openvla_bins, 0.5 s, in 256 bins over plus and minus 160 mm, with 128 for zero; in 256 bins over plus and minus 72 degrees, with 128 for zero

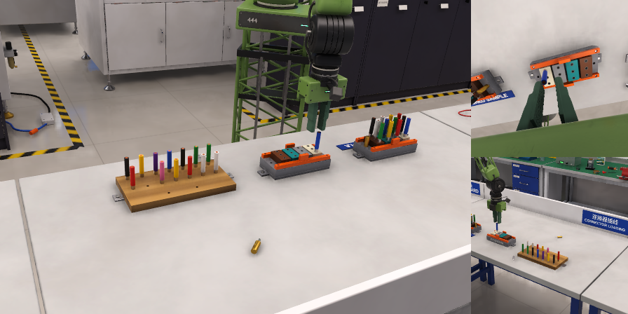R 201 -65 1187, -6 89 46, -89 16 -43, 21. Base. Camera 583, 6 -89 -46

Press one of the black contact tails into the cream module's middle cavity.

36 130 105 128 128 128 54 128 128 128
